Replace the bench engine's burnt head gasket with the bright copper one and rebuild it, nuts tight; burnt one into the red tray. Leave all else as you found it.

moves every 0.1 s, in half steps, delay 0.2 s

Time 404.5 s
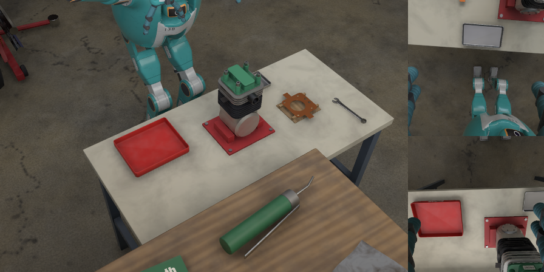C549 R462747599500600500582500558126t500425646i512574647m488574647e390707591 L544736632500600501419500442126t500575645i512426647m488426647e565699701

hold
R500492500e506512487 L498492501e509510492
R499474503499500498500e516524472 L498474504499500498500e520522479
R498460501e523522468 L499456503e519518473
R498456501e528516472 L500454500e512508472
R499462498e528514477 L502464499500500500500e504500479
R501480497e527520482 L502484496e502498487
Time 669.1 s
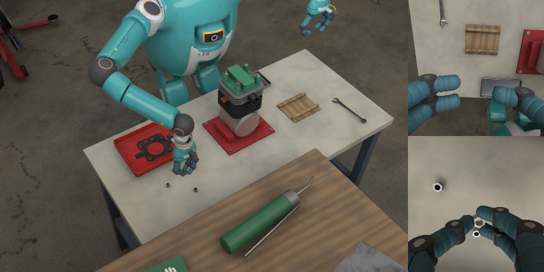C549 R484824495500600499565501576002t500490645i512509647m488510647e420739525 L597756599500600500418500443032t500525629i512476630m488476630e619713669

R537382557500434500500t500508496i500493497m500493497
R541384559500434500500
R543386563501436502500e526460497
R544388565501436502500e531462498
R548392567501434502500e542464497
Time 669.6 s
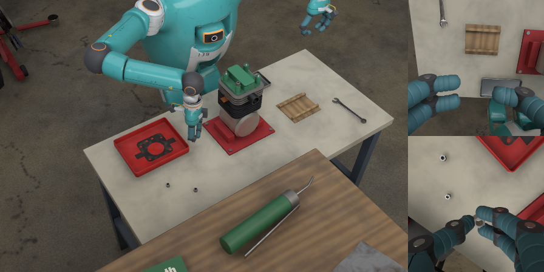C549 R493791508501600499510501599001t500491645i512508647m488509646e420727526 L597756599500600500418500443032t500525629i512476630m488476630e619713669

R552402574503432501500e553464495
R560424585503430501500
R568448599500428500500
R575472607500430500500
R577490610500434500500e604490496
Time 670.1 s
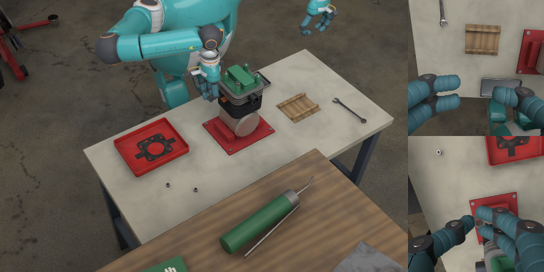C549 R508763531500600500444500583001t500490645i512508647m488509646e437717525 L597756599500600500418500443032t500525629i512476630m488476630e619713669

R578500612502436499500e609490505
R577502610502438499500e611492512
R571502604500442500500e610496520
R563500590500448500500e599500524
R548504567502460499500e576502523
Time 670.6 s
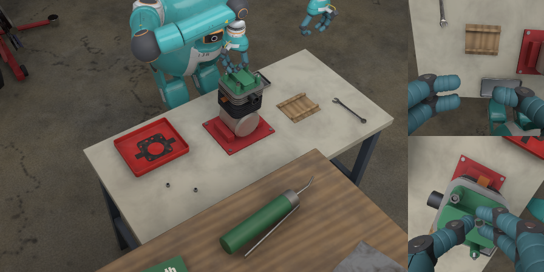C549 R526761558500600499409500541001t500490645i512508647m488509646e460715526 L597756599500600500418500443032t500525629i512476630m488476630e619713669

R530508545502474499500e546504515
R516516523502486499500e523504508
R507520508e510510501
hold
R499504498
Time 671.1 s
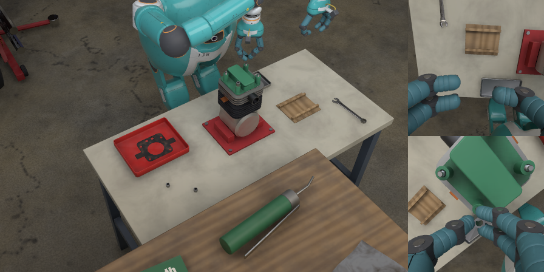C549 R537763575500600500400500509001t500490645i512508647m488509646e478715531 L597756599500600500418500443032t500525629i512476630m488476630e619713669

hold
hold
R500500500
R498504501
R498508501
R497510499
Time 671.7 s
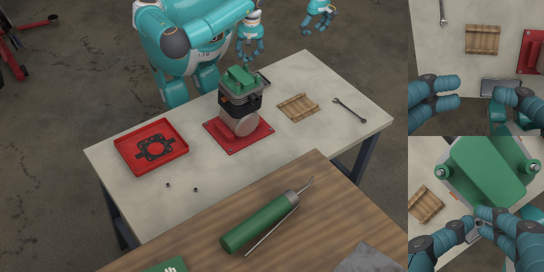C549 R537765575500600500400500509001t500490645i512508647m488509646e478716530 L597756599500600500418500443032t500525629i512476630m488476630e619713669

R499508498
R500508500
R500510500
R500510500
R500508500
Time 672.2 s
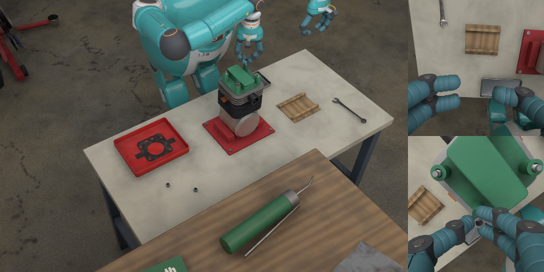C549 R537767575500600500400500509001t500490645i512508647m488509646e478717530 L597756599500600500418500443032t500525629i512476630m488476630e619713669

R500508500
R500500500
hold
hold
hold
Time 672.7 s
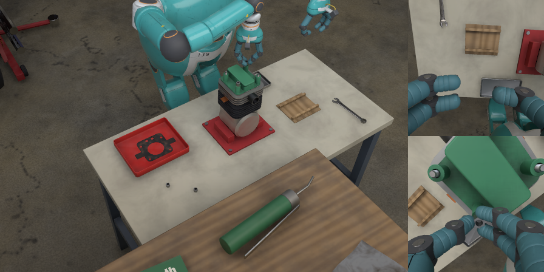C549 R537768575500600500400500509001t500490645i512508646m488509646e478718530 L597756599500600500418500443032t500525629i512476630m488476630e619713669

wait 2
R500500500500546500500
R499500498500592500500
R498498497500610500500e492472507
R498498497499612498500
R497500499499612498500
R497500499500612500500e490476503
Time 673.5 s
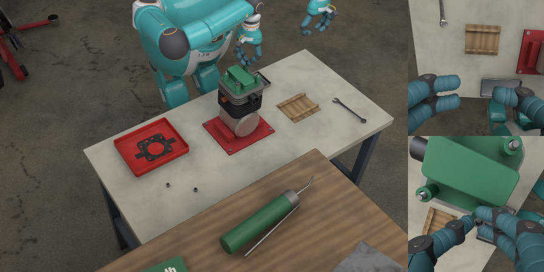C549 R537768574500600500418500558001t500490645i512508646m488509646e477715530 L597756599500600500418500443032t500525629i512476630m488476630e619713669

R497500499500612500500
R497500499500612500500e488472507
R496498500499612498500
R497500502499612498500
R497500502500612500500e493472511
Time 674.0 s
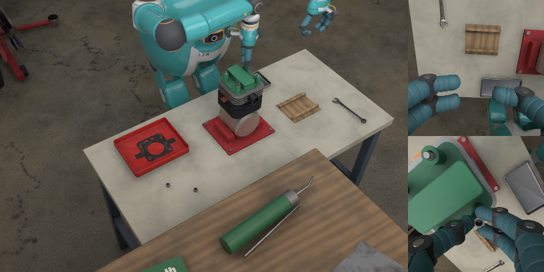C549 R536768574500600500518500598001t500490645i512508646m488509646e474707532 L597756599500600500418500443032t500525629i512476630m488476630e619713669

R497498502502612499500
R498500504499612498500
R498500504500612500500e496468516
R499500505500612500500
R499500505500612500500
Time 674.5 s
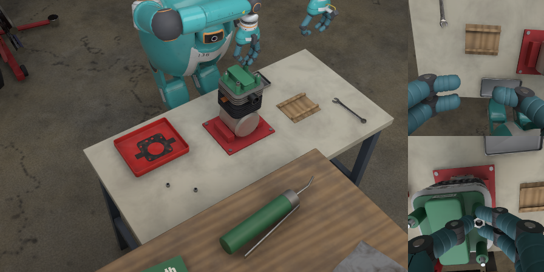C549 R535769574500600499594500535001t500490645i512507646m488509646e472700536 L597756599500600500418500443032t500525629i512476630m488476630e619713669

R500500504500612500500e497470518
R500500504500612500500
R500500504499612498500
R502500503499612498500e500468523
R502500503500612500500
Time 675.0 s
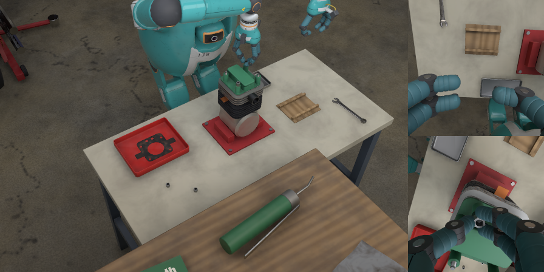C549 R535769575500600500584500445001t500491645i512508646m488509646e472693540 L597756599500600500418500443032t500525629i512476630m488476630e619713669

R503500505500612500500e501466530
R502500503500612500500
R504500502500612500500e502484515
R503500501500610500500
R501500502499604498500
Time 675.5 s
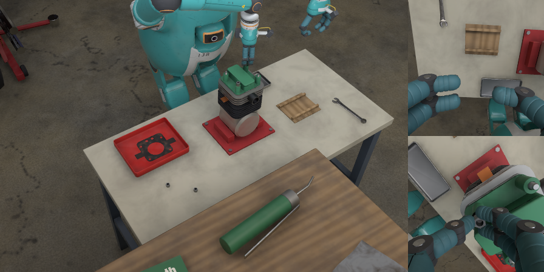C549 R536769575500600500485500401001t500491645i512508646m488509646e472685547 L597756599500600500418500443032t500525629i512476630m488476630e619713669

R501500502499566498500
R499500503500524500500
Rt500507498i500493497
hold
Rt500505498i500495497m500494498
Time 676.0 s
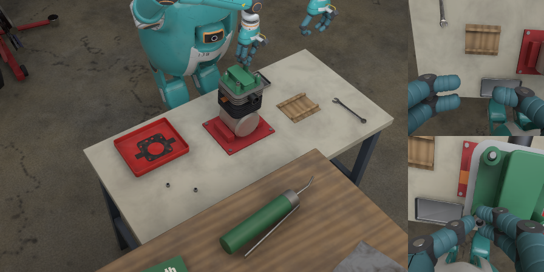C549 R537769575500600499431500427001t500491645i512508646m488509646e472682550 L597756599500600500418500443032t500525629i512476630m488476630e619713669

Rt500502499i500498499m500498499
R499500503500496500500t500499499i500501500m500501500
R499500503500494500500t500498499i500502500m500502500
R499500503501484502500t500497500i500503500m500503500
R498500504501446502500t500496500i500504500m500504500
R497500502500406500500t500495501i500506500m500506500e498526473
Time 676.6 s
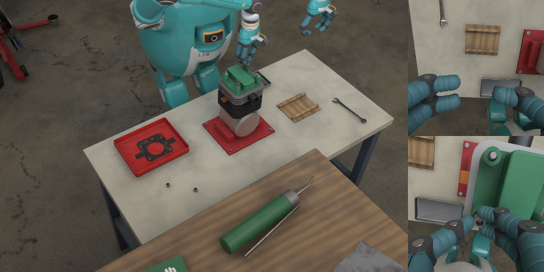C549 R537768575500600499432500426004t500489645i512510647m488511647e472682550 L597756599500600500418500443032t500525629i512476630m488476630e619713669

R497500499500388500500i500506500
R497500499500384500500t500497500m500505500e499534470
R499502498501382502500i500502500m500501500
R499500498501382502500t500499500i500499500m500499500e500530477
R499500498500384500500
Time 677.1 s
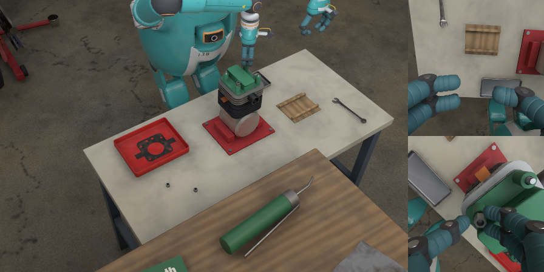C549 R536769576500600499506499400016t500484645i512517647m488517647e472689543 L597756599500600500418500443032t500525629i512476630m488476630e619713669

R497500499500384500500
R498500497501382502500e501532478
R500500496501382502500
R501500497500382500500
R499502498500384500500e504528486
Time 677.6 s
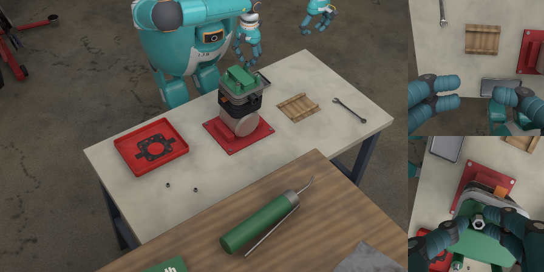C549 R536768575500600500595500469016t500483645i512516647m488516646e473699536 L597756599500600500418500443032t500525629i512476630m488476630e619713669

R501500497500384500500
R501500497501384502500
R502500499501382502500e507528489
R502500499500382500500
R502498499500382500500e507522492
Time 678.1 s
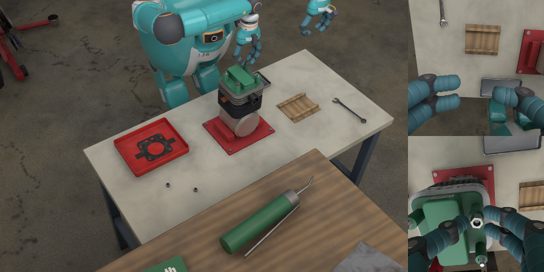C549 R536769574500600500573500569016t500483645i512516647m488516646e474707532 L597756599500600500418500443032t500525629i512476630m488476630e619713669

R502502499498382501500
R502500499498382501500
R500502500501382502500e508526493
R503500501501382502500
R501500502500382500500t500504500i500496500m500496500
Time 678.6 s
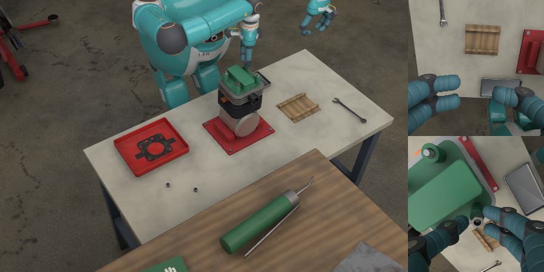C549 R536769574500600500484500599016t500483645i512516647m488516646e476713530 L597756599500600500418500443032t500525629i512476630m488476630e619713669

R501500502500382500500t500505500i500495500m500495500e508518498
R501500502500392500500t500505500i500495500
R500500500500432500500t500505500i500495500m500495500
Rt500505500i500495500m500495500
R500500500500506500500t500499500i500495500m500495500
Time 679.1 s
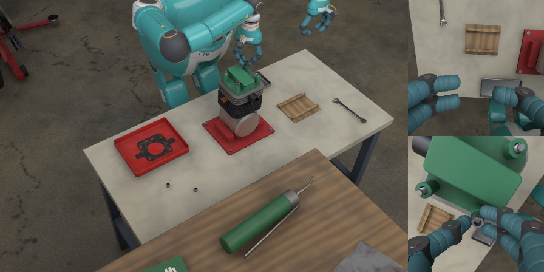C549 R537769575500600500406500534008t500487646i512512647m488512647e478719529 L597756599500600500418500443032t500525629i512476630m488476630e619713669

R500500500500528500500t500499500i500494500m500499500
R499500498500564500500t500506497i500497498m500497498
R499500498500598500500t500512495i500495497m500494497e493478504
R500500500500612500500t500513495m500493497
R498500501499616498500i500495497m500493497
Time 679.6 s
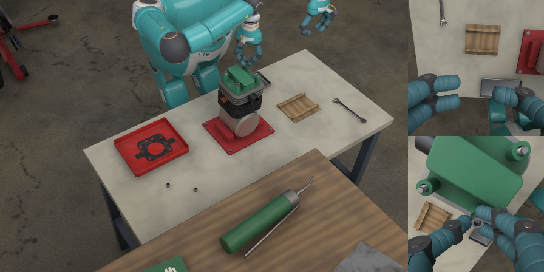C549 R537769574500600500411500545004t500487646i512507647m488510647e478719529 L597756599500600500418500443032t500525629i512476630m488476630e619713669

R498500501499616498500t500512495i500494497m500492496e490470506
R497498502500616500500i500493497m500491496
R498498504500616500500t500513494m500490496
R499500503502616499500i500493497e491474508
R499498503501616497500m500491496
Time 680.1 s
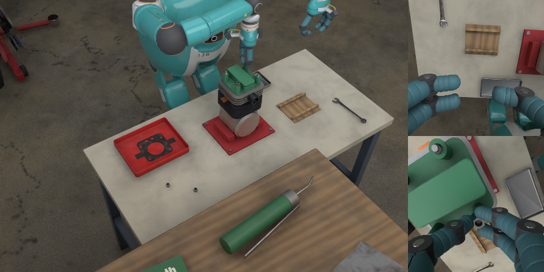C549 R536769574500600499496501600001t500490645i512507646m488509646e475712531 L597756599500600500418500443032t500525629i512476630m488476630e619713669

R499498503499616498500
R500498504500616500500e497474511
R500498504500616500500
R502498503499616498500e495468515
R502500503499614498500
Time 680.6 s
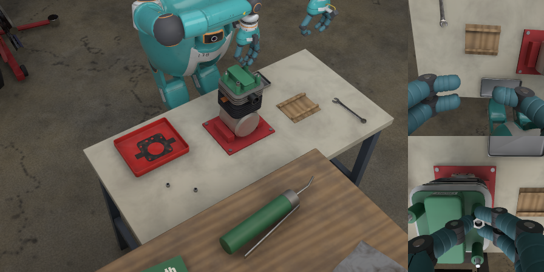C549 R535769574500600500591501542001t500490645i512506646m488508646e474704534 L597756599500600500418500443032t500525629i512476630m488476630e619712669

R502498503501616497500e496470516
R502498503502616499500
R503500501500616500500e499466522
R503500501500616500500
R503498501499616498500
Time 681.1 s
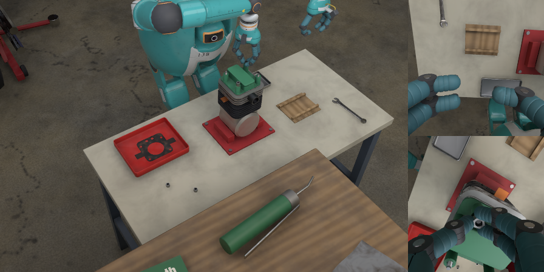C549 R536769575500600500587500450000t500490645i512506646m488509646e472697537 L597756599500600500418500443032t500525629i512476630m488476630e619713669

R503498501499616498500e498466524
R503500501500616500500
R503500501500616500500e499464531
R500500500500614500500
R500498500500608500500
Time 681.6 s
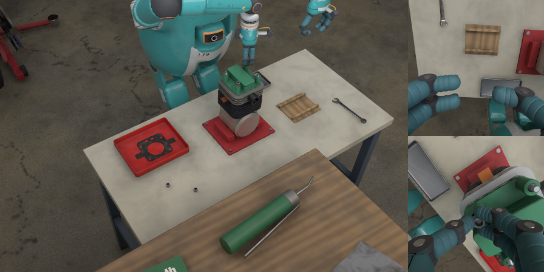C549 R536769575500600500487500401000t500490645i512506646m488509646e472687545 L597756599500600500418500443032t500525629i512476630m488476630e619713669

R498498501500568500500
R498500501500526500500
hold
hold
R497498502498496501500t500509496i500495498m500492497
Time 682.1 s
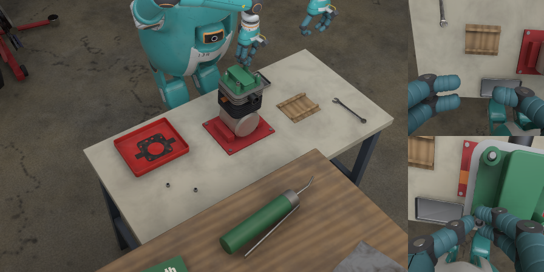C549 R537769575500600500431500428000t500491645i512507646m488509646e472683548 L597756599500600500418500443032t500525629i512476630m488476630e619713669

Rt500503499i500498500m500497499
R497500502500494500500t500499500i500501500m500501500
R497500502500484500500t500498500i500502500m500502500
R497500502501446502500t500497500i500503500m500503500e500512488
R497500502501406502500t500496500i500504500m500504500
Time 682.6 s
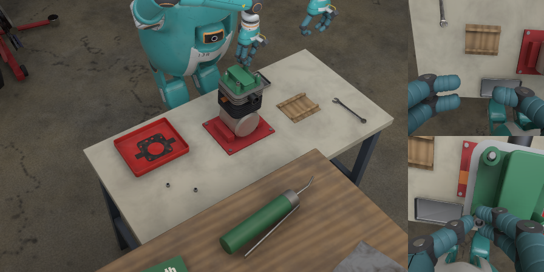C549 R537769575500600499432500426002t500489646i512507646m488510647e472683549 L597756599500600500418500443032t500525629i512476630m488476630e619713669

R497500502501386502500t500495500i500507500m500506500
R497500499500382500500i500507500m500506500e499532470
R497500499500382500500i500506500m500504500
R497500499500382500500i500502500m500501500
R499502498501382502500m500499500e500532477
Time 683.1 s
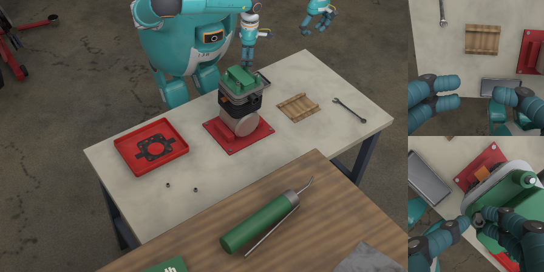C549 R536769575500600500506500400014t500484646i512515646m488516646e472689543 L597756599500600500418500443032t500525629i512476630m488476630e619713669

R500500496501384502500i500499500
R499500498500384500500i500499500
R499500498500382500500i500499500e503532482
R501500497500382500500
R501500497501382502500e506528487
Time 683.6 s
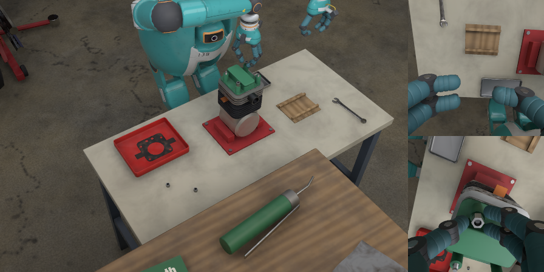C549 R536769575500600500591500458016t500483646i512517647m488516646e473698536 L597756599500600500418500443032t500525629i512476630m488476630e619713669

R501500497498384501500
R501500497500384500500e503524489
R502500499501384502500
R502500499500382500500
R502500499500382500500e507524492
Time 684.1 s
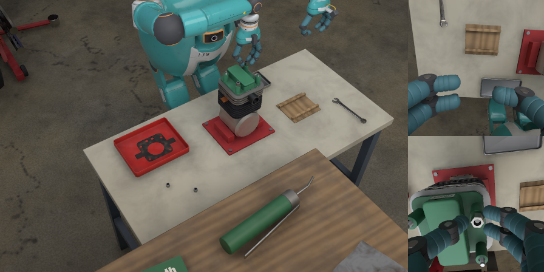C549 R536769574500600500580500561016t500483646i512516646m488516646e474706533 L597756599500600500418500443032t500525629i512476630m488476630e619713669

R500500500498382501500
R503500501498384501500
R503502501501384502500e507528492
R502500499501382502500
R501500502500382500500t500504500i500496500m500496500e507520496
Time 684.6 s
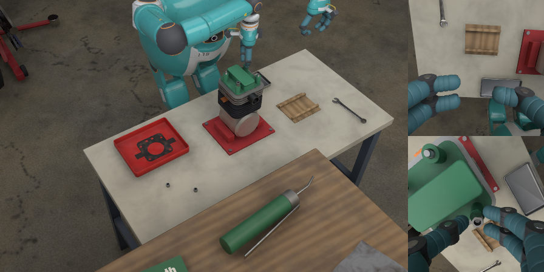C549 R536769574500600500484500599016t500483646i512516646m488516646e476713530 L597756599500600500418500443032t500525629i512476630m488476630e619713669

R501502502500382500500t500505500i500495500m500495500
R501500502500390500500t500505500
R500498500500432500500t500505500i500495500m500495500
R500500500t500501500i500495500m500495500
R500500500498506501500i500495500m500495500
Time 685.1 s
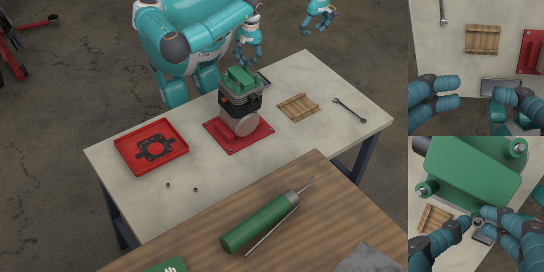C549 R537769575500600500404500527008t500487646i512512647m488512646e478721529 L597756599500600500418500443032t500525629i512476630m488476630e619713669

R500500500500528500500t500499499i500495500m500500499
R500500500500564500500t500504498i500499499m500498499e495482503
R499500498500598500500t500509497i500496498m500495498
R499500498499612498500t500512496i500495497m500492497
R497500499499614498500t500511496i500493497m500491497e491476505
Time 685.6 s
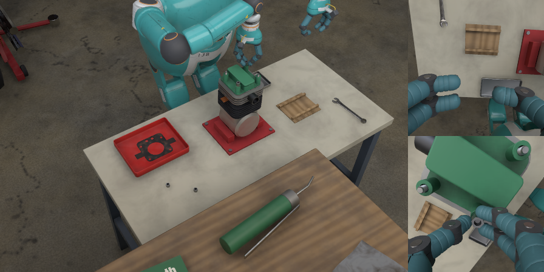C549 R537769574500600500411500545005t500487646i512508647m488510647e478719529 L597756599500600500418500443032t500525629i512476630m488476630e619713669

R498500501500616500500t500511495m500491496
R498500501500616500500t500512495i500492497m500490496e490468506
R498500501502616499500t500513494
R499498503499616498500i500493497
R499498503499616498500e494472510
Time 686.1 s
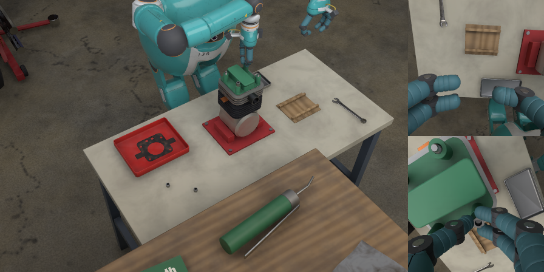C549 R536769574500600500495500600001t500490645i512507646m488508646e476712531 L597756599500600500418500443032t500525629i512476630m488476630e619713669

R499500503500616500500
R499500503502616499500e491468512
R499500503499616498500
R502500503499616498500
R502500503500616500500
